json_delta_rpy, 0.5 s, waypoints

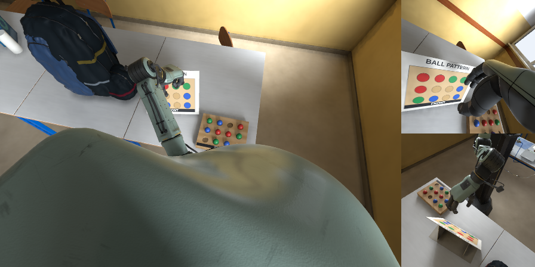R 441 464 1010, 0 1 -100, 100 2 0, 54, tips 20 18 149, 31 90 150, 8 93 150, -14 48 80. Camera 78 36 1717, 33 24 -91, 59 -81 0

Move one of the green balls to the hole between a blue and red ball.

{"arm": {"position": {"x": 38.1, "y": -91.1, "z": -54.3}, "rotation": {"roll": -0.4, "pitch": -0.2, "yaw": -1.3}, "grip": 0.37, "thumb": {"thumb_x": 0.0, "thumb_y": 9.4, "thumb_z": -1.0}, "index": {"index_x": -0.1, "index_y": -5.8, "index_z": -0.5}, "middle": {"middle_x": 0.0, "middle_y": -6.9, "middle_z": 0.0}, "ring": {"ring_x": 0.0, "ring_y": 0.0, "ring_z": -1.1}}}
